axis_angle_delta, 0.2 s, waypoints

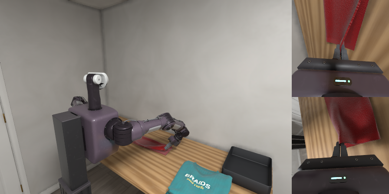R 583 -153 57, -40 54 -75, 85 -10 -52, 3. L 529 350 58, 53 6 -85, -84 -10 -53, 3. Base. Camera -375 -772 779, 73 64 -24, 66 -75 0

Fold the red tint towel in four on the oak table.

right position: 1.2 0.0 1.7; rotation: 0.47 -0.87 0.15 3.6; gripper: 0.0
left position: 1.1 0.1 1.9; rotation: -0.01 1.00 0.00 2.8; gripper: 0.0
base: 0.0 0.0 0.0
